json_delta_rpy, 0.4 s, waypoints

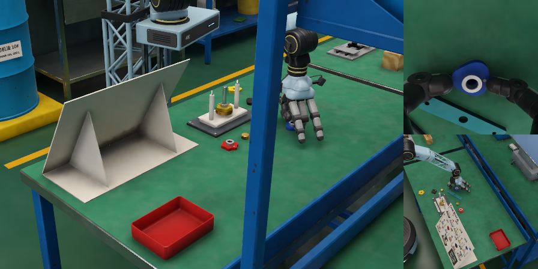R 728 -349 862, 2 1 -100, 70 -71 1, 40, tips 0 -34 159, 30 126 155, 0 29 161, -30 125 155. Base. Camera 1174 -1846 1640, -41 78 -47, 88 47 2

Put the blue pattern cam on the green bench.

{"arm": {"position": {"x": -0.5, "y": -0.5, "z": 1.7}, "rotation": {"roll": 0.0, "pitch": 0.0, "yaw": -0.2}, "grip": 0.29, "thumb": {"thumb_x": 0.0, "thumb_y": -2.4, "thumb_z": 0.0}, "index": {"index_x": 0.0, "index_y": 0.1, "index_z": -0.1}, "middle": {"middle_x": 0.0, "middle_y": 3.2, "middle_z": 0.0}, "ring": {"ring_x": 0.0, "ring_y": -0.2, "ring_z": -0.7}}, "base": {"forward": 0.0, "left": -0.1, "turn_left": 0.0}}
